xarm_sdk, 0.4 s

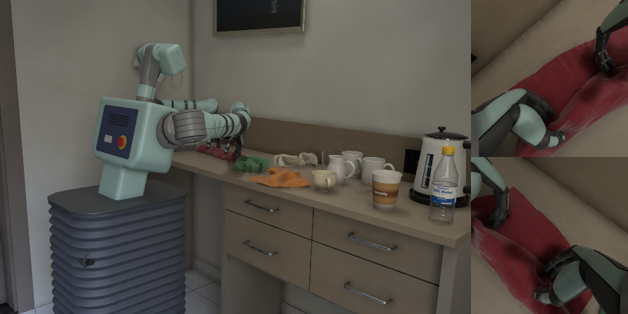R 600 90 865, -55 22 -80, 82 -6 -57, 30, tips 13 18 105, 18 61 105, 3 60 105. L 613 230 864, -62 -12 -78, -78 6 62, 29, tips 13 -18 104, 18 -60 105, 4 -59 104. Base. Camera -797 -1386 1259, 68 70 -20, 72 -70 2
right.set_servo_cartesian([600.4, 89.5, 865.0, -144.5, -8.5, 79.9])
right.set_gripper_position(313)
right.move_thumb(13.0, 18.0, 104.5)
right.move_index(17.8, 60.6, 105.1)
right.move_middle(3.3, 60.0, 105.1)
left.set_servo_cartesian([613.4, 230.1, 864.3, 141.5, -7.7, -88.1])
left.set_gripper_position(304)
left.move_thumb(12.7, -17.9, 104.2)
left.move_index(17.7, -60.1, 104.9)
left.move_middle(3.6, -58.6, 104.3)
base.move(0.0, 0.0, 0.0)

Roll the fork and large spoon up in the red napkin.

right.set_servo_cartesian([600.6, 90.0, 866.5, -144.4, -8.5, 79.9])
right.set_gripper_position(314)
right.move_thumb(12.9, 17.9, 104.6)
right.move_index(17.9, 60.7, 105.1)
right.move_middle(3.3, 60.3, 105.2)
left.set_servo_cartesian([613.3, 229.8, 864.1, 141.2, -7.7, -88.1])
left.set_gripper_position(335)
left.move_thumb(12.6, -18.1, 104.2)
left.move_index(17.7, -60.2, 104.9)
left.move_middle(3.7, -64.7, 106.3)
base.move(-0.1, 0.0, 0.0)
